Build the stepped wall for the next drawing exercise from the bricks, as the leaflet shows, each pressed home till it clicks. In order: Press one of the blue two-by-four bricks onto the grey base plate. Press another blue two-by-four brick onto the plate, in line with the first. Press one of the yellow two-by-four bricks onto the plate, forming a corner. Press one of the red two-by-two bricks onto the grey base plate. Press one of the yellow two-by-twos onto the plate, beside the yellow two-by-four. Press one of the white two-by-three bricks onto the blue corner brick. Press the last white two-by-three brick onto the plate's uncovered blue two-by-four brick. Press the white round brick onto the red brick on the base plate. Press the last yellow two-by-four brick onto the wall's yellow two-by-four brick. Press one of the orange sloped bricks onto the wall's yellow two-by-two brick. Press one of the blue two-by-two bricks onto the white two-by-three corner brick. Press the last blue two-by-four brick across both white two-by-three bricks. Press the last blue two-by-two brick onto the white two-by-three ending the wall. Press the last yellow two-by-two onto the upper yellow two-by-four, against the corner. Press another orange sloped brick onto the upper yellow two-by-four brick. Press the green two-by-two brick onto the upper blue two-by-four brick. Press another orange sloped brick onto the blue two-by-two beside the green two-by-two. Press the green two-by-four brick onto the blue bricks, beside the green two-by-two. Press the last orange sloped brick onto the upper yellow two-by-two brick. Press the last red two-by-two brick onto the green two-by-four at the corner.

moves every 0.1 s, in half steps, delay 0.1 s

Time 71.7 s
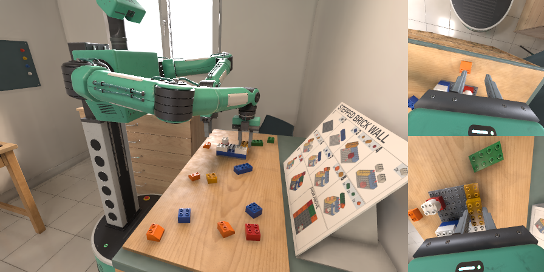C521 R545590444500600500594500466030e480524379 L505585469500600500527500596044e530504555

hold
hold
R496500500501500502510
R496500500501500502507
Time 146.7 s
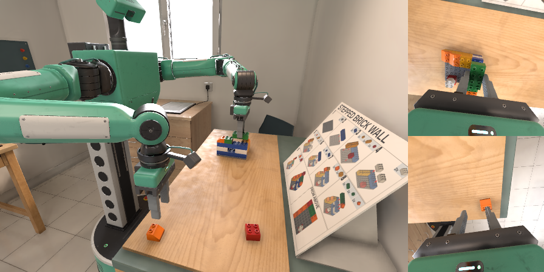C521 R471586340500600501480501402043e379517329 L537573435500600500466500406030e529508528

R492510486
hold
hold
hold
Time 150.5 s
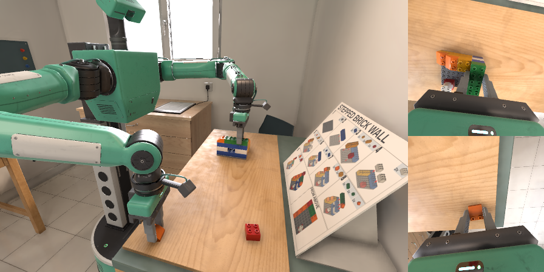C521 R469596337499600500481500402030e380519328 L537580436500600500466500406040e529511528

L498498501
hold
R506490515500496500500 L497478504
R520476532499486498500 L497442504e498466497
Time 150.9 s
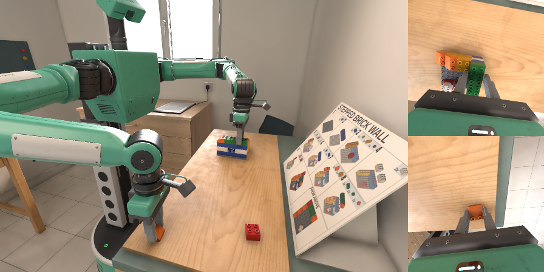C521 R470596338499600500482500402030e380519328 L537579435500600500466500406037e529511528

R537462555499476498500e543496494 L498424522500500500506
R551458575500470500500e566498495 L500430553
R560460590500466500500e578500496 L501450584
R562464594500464500500e587500500 L501464605
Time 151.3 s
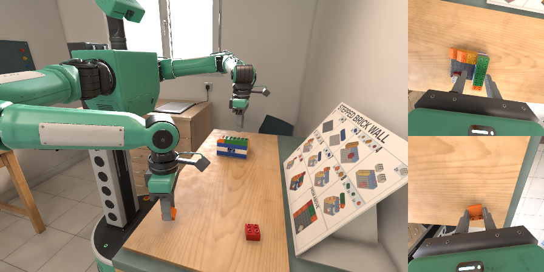C521 R478589349500600500498500400030e387518328 L537567442500600500466500406043e529504533

R563466593500464500500 L499474613
R562468591500466500500 L498478616
R562470591500466500500 L498482616
R562472591500466500500 L497486618e482494611
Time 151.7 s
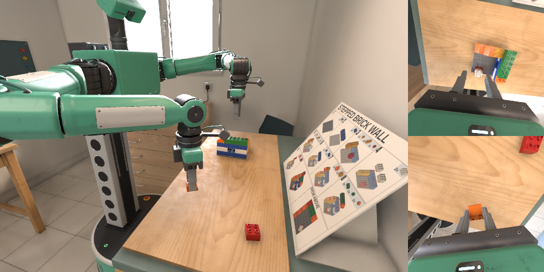C521 R492583368500600500524500403030e406518328 L537561465500600499466499406043e529501555

R562472591500466500500 L499492617501500502536e476496605
R561472592502466499500 L499496617e470500606
R562474594502464499500 L499506604502500499500
R563476593499464498500 L498516582
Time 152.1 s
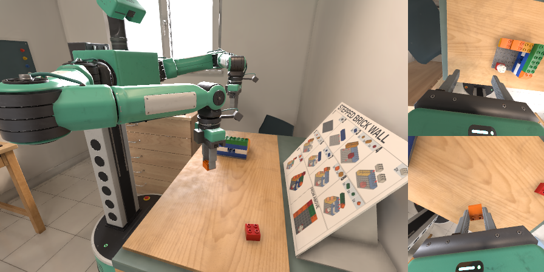C521 R507577390499600500550501414030e431518335 L537560491500600499466499406079e523500584

R562478591499466498500e602488551 L498518549
R564478590500466500500 L500510521
R562480591500466500500
R562480591502466499500
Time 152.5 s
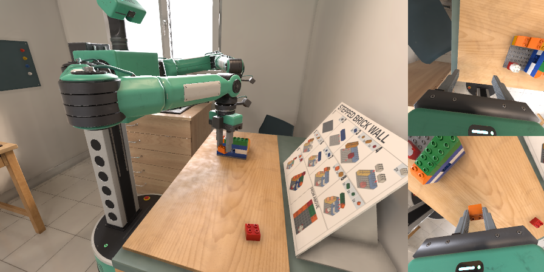C521 R519573406499600500568500427030e447516343 L537563498500600500466500406079e520502589

R562482591502464499500
R562484591501464497500
R562488594499466498500
R563494593499466498500
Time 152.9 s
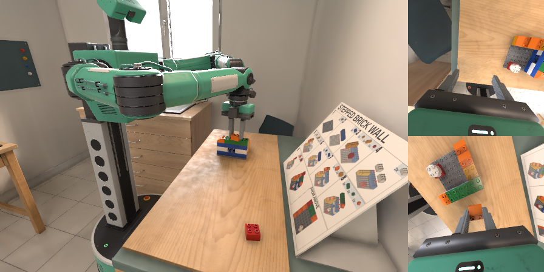C521 R534570428500600500586500449030e469514362 L537563498500600500466500406079e520502589

R556504583500468500500
R541516562502474499500
R522520536502484499500
R507514512
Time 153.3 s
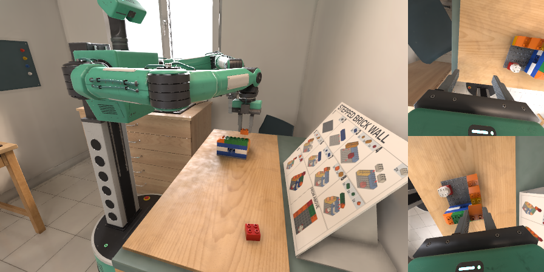C521 R544572442499600500594501466030e478516375 L537563498500600500466500406079e520502589

R500506500
hold
hold
hold
hold
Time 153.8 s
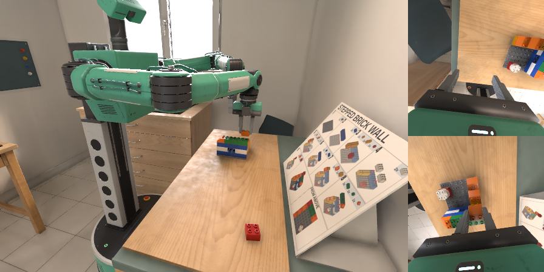C521 R544573442500600500594500466030e478516376 L537563498500600500466500406079e520502589

hold
R495500496 L496498497
hold
L498498497
hold
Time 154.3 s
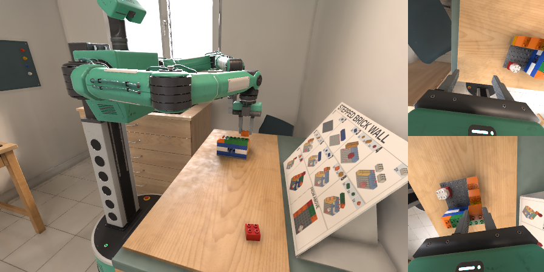C521 R544574442500600500594500466030e478517375 L537563498500600500466500406079e520502589

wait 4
R498502497
R498506497
R498514497
R496520497
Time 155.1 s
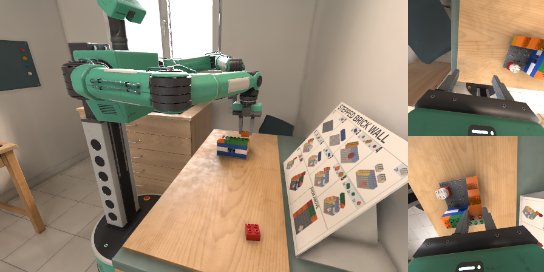C521 R544575441500600500594500466030e478517375 L537563498500600500466500406079e520502589

R496518497
R496514497
R498508497
hold
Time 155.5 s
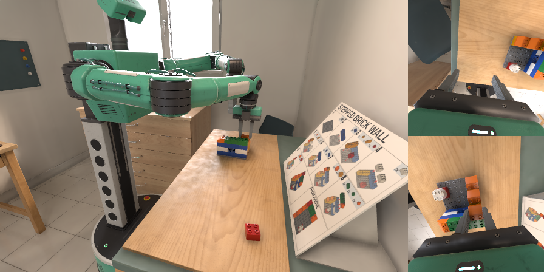C521 R544578441500600500594500466030e478519375 L537563498500600500466500406079e520502589

R497502499
R497506499
R497512499
R497514499
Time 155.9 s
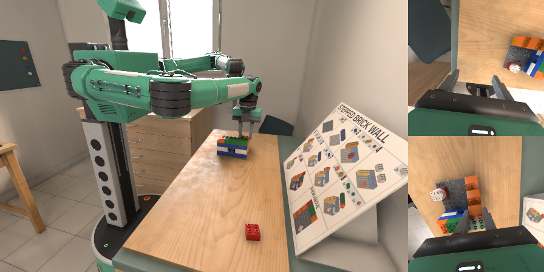C521 R544579441500600500594500466030e478520375 L537563498500600500466500406079e520502589

R497518499
R497520499
hold
R497514499500500500500
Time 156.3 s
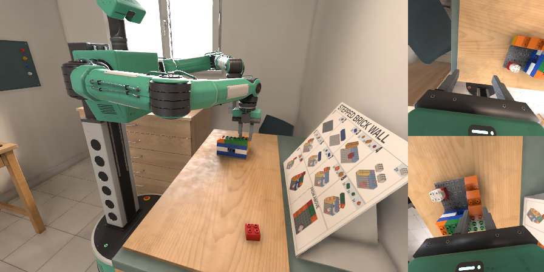C521 R544580441500600500594500466030e478520375 L537563498500600500466500406079e521502589

R497508499
R497500499
hold
hold
hold
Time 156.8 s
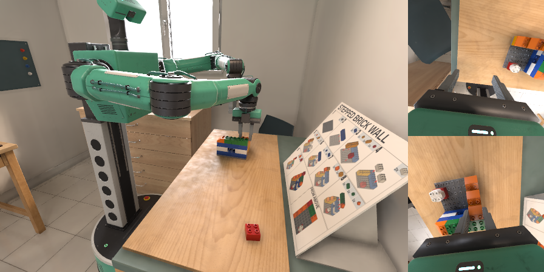C521 R544580441500600500594500466030e478520375 L537563497500600500466500406079e521502589

R497498499500500500510
R497498499500500500507
hold
hold
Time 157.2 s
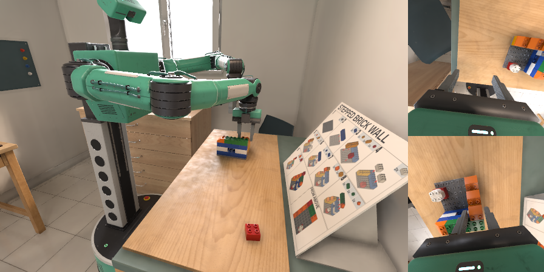C521 R544580441500600500594500466037e478520375 L537563498500600500466500406079e520502589

R497478499
R497444499
R495432480500500500506
R489450447500496500500
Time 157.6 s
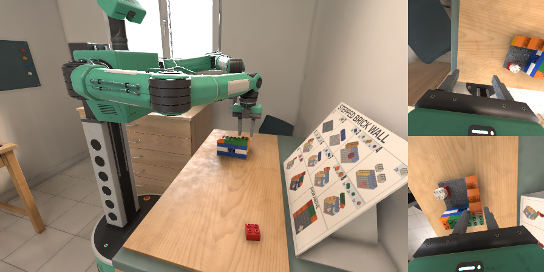C521 R544572440500600500594500466040e477516374 L537563498500600500466500406079e520502589

R484478415500494500500
R481496396500492500500e455494440
R480506390500492500500
R481508392500492500500
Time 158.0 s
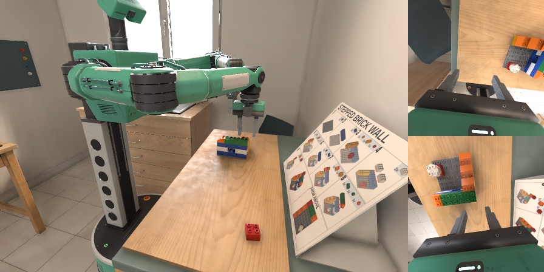C521 R541569423500600500596500470043e471514365 L537563497500600500466500406079e521502589

R481512392500492500500
R482512391500492500500
R481514392500492500500
R481514392500494500500
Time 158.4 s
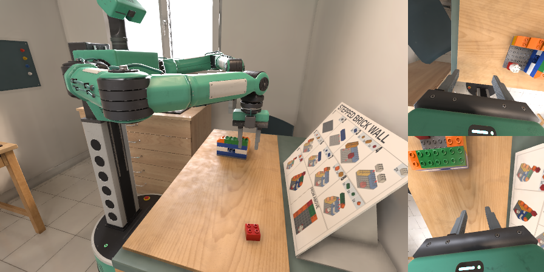C521 R537573397500600500597500477043e456516350 L537563497500600500466500406079e520502589

R481516392498494501500
R482516393498492501500
R482518393500492500500
R482520393499492498500
